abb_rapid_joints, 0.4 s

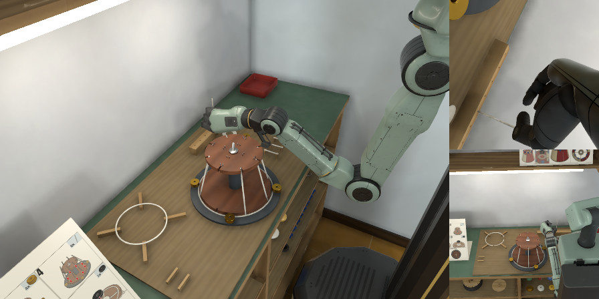R joints -11 3 126 -16 -53 -67, 668 25 121, 74 -61 -28, 64 77 1, 5, tips 22 39 129, 24 74 131, 8 53 90, -14 49 79. Torso joints 559. Base. Camera 105 840 779, 42 -65 -63, -86 -51 -5
MoveAbsJ [-11.1,3.3,125.5,-15.6,-52.9,-67.2], vmax, fine, tool0;
g_MoveTo 4.8;
Set_thumb [22.1,39.2,128.6];
Set_index [23.9,73.7,131.0];
Set_middle [8.3,52.5,89.8];
Set_ring [-13.6,48.6,79.3];
Set_torso [558.7];
Set_base [0.0,0.0,0.0];

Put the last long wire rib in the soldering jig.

MoveAbsJ [-8.8,3.8,114.9,-25.8,-40.2,-60.6], vmax, fine, tool0;
g_MoveTo 4.9;
Set_thumb [22.1,38.9,128.6];
Set_index [24.0,73.2,131.0];
Set_middle [8.3,52.6,90.0];
Set_ring [-13.6,48.7,79.2];
